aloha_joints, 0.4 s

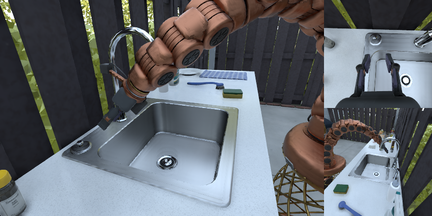R joints -51 13 13 19 -66 13 -114, 708 342 1026, 69 6 -72, 9 -100 0, 41. Torso joints 570. Camera 375 699 1261, 38 -83 -41, -92 -39 -5
[-0.884, 0.219, 0.233, 0.323, -1.159, 0.221, -1.984, 0.43, 0.570]

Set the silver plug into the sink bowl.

[-0.946, 0.300, 0.292, 0.224, -0.889, 0.208, -2.379, 0.43, 0.570]
